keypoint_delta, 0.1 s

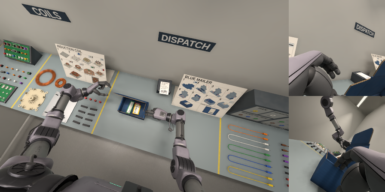R 47 870 174, -59 78 20, -74 -62 24, 74, tips 15 3 125, 24 90 126, 5 93 125, -11 40 66, -27 38 60. L -269 747 335, 85 52 -11, -35 38 -85, 47, tips 15 -15 124, 23 -77 125, 5 -77 125, -11 -40 66, -27 -38 59. Base. Camera 1788, 0 93 36, 100 0 0

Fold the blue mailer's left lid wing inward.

R497508499498494500517519496t500500499i499492501m500477498r500500500l500500500 L518513498499499494502496502t500501500i500500500r500500500l500500500 B500500500
